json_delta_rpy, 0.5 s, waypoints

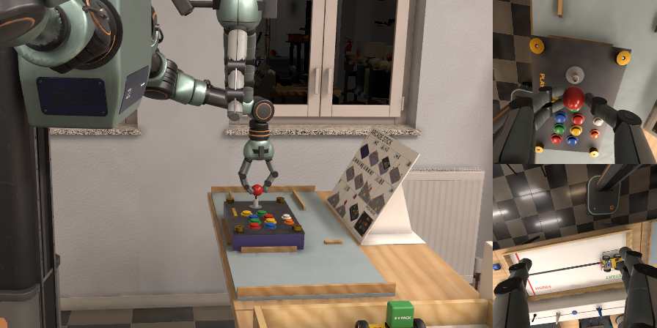R 330 -398 534, 0 0 -100, 0 100 0, 126, tips 0 -75 146, 12 74 147, -12 74 147. L 361 654 127, 0 0 -100, 98 22 0, 26, tips 0 21 145, 12 -22 146, -12 -22 146. Base. Camera 357 -1232 649, -2 97 -23, 100 2 2

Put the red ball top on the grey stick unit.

{"right": {"position": {"x": 0.2, "y": 0.1, "z": 0.0}, "rotation": {"roll": 0.0, "pitch": 0.1, "yaw": 0.0}}, "left": {"position": {"x": -3.1, "y": 19.9, "z": -6.8}, "grip": 0.10, "thumb": {"thumb_x": 0.0, "thumb_y": -2.9, "thumb_z": -0.7}, "index": {"index_x": 0.0, "index_y": 3.5, "index_z": -1.0}, "middle": {"middle_x": 0.0, "middle_y": 2.5, "middle_z": -1.0}}, "base": {"forward": 0.2, "left": 0.0, "turn_left": 0.0}}
